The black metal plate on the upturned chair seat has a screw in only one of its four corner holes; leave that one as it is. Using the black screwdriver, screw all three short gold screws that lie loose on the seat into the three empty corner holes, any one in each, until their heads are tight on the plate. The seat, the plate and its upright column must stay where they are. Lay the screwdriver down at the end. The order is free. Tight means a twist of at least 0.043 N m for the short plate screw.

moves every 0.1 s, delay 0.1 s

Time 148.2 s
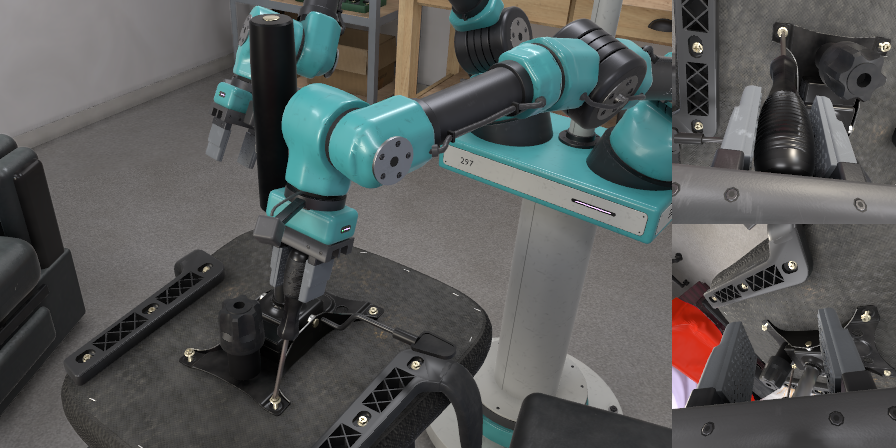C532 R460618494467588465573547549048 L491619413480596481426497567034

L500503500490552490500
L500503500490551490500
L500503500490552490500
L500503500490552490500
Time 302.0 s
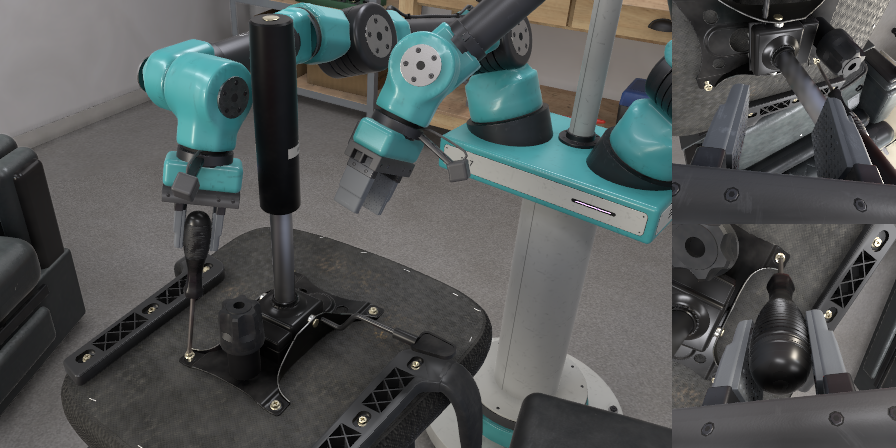C532 R458618436484596476401483497033 L509610446458587474447453429049

R501503501492551487500
R501503500493550488500
R501503500493550487500
R502503500492551487500
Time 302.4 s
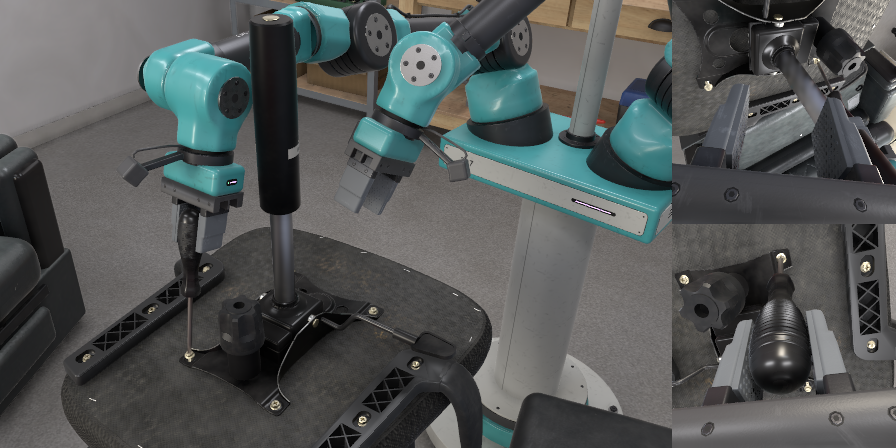C532 R458619437484596477425503566033 L509610446458587474447453429049

R502503500491552487500
R502503499492552487500
R502502499493546488500
R502499500495526493500
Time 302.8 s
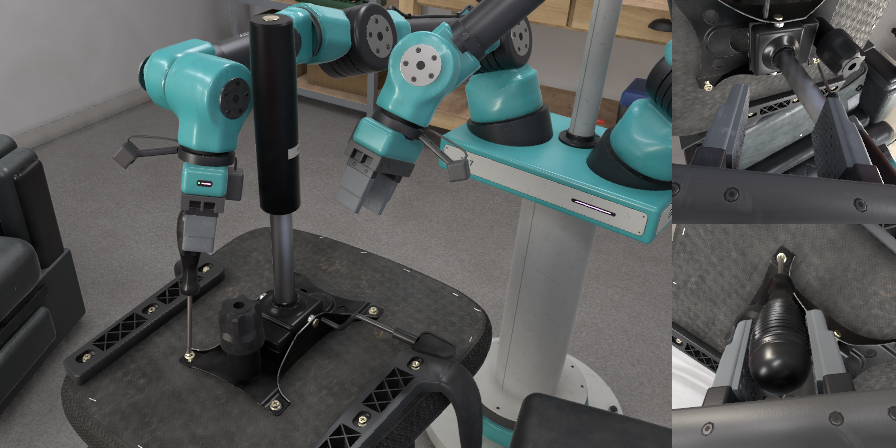C532 R458619437484596479493521598033 L509610446458587474447453429049

R501496501499503498500
R500496501503476505500
R499499500506457510500
R499499500507449512500
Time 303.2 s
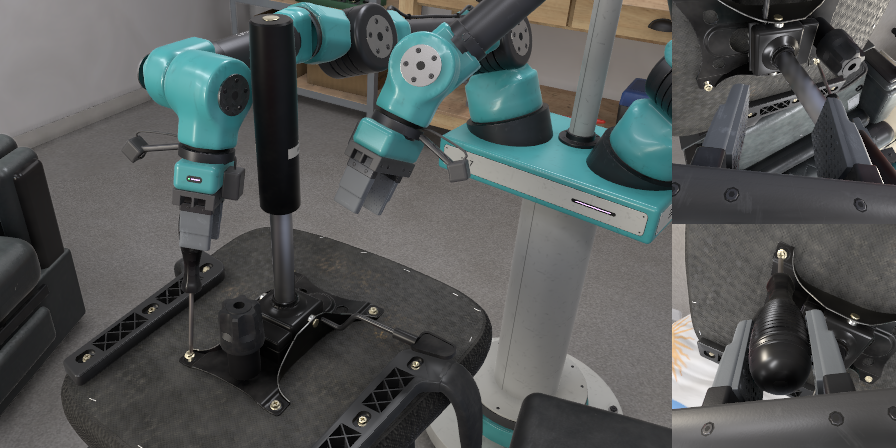C532 R459618437486596478501522597033 L509610446458587474447453429049

R499500499508448512500
R499499499508449512500
R500500499507449512500
R499499500507450512500
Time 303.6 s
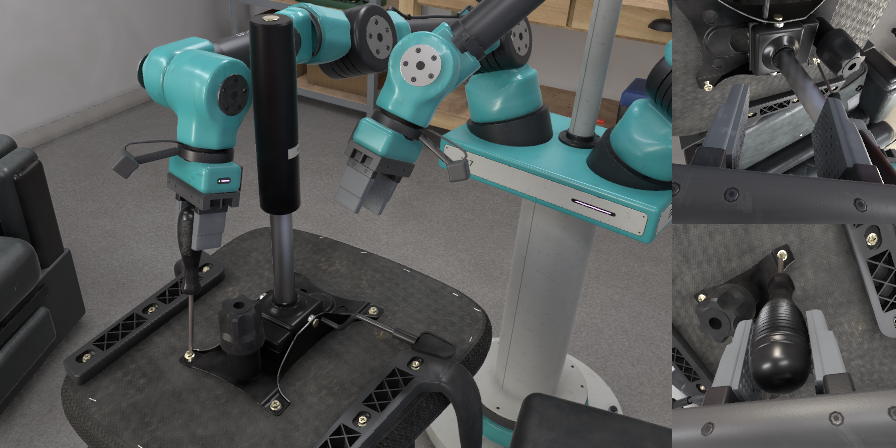C532 R458618437485596478430506571033 L509610446458587474447453429049

R499499500507451512500
R500500499507451512500
R500499499507450512500
R500500499507451511500
